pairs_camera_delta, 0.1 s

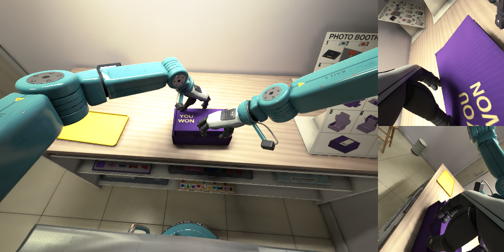R 81 28 522, -8 46 89, -98 -21 2, 40, tips 15 19 125, 22 74 125, 4 75 125. L 19 -74 653, -20 46 87, -93 21 -32, 83, tips 10 2 125, 20 -95 126, 4 -97 126. Base. Head 5 54. Camera 563, 0 -58 -81

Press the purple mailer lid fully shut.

R: position x=-6 y=-19 z=+1 rotation rx=-4.5 ry=+0.4 rz=-0.3 grip=+1 thumb thumb_x=+0 thumb_y=+0 thumb_z=+0 index index_x=+0 index_y=+0 index_z=+0 middle middle_x=+0 middle_y=-1 middle_z=+0 | L: position x=-1 y=+5 z=+4 rotation rx=-0.3 ry=+0.4 rz=-0.2 grip=-14 thumb thumb_x=+5 thumb_y=-3 thumb_z=+1 index index_x=+1 index_y=+0 index_z=+0 middle middle_x=+0 middle_y=-1 middle_z=+0 | base forward=+0 left=+0 turn_left=+0.0 | head pan=-0.1 tilt=+0.0
